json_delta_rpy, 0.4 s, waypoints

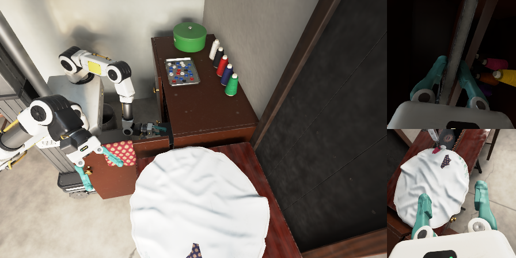R 270 -570 1022, 48 -65 -59, -82 -58 -2, 72. L 457 -131 578, 97 -24 -3, -3 0 -100, 12. Camera 407 -833 1514, 18 58 -79, 97 -22 7

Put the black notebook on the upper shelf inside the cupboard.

{"right": {"position": {"x": -0.2, "y": -0.1, "z": 0.0}}, "left": {"position": {"x": 10.5, "y": -0.7, "z": -21.8}, "rotation": {"roll": 0.2, "pitch": -1.7, "yaw": -1.0}, "grip": 0.00}}
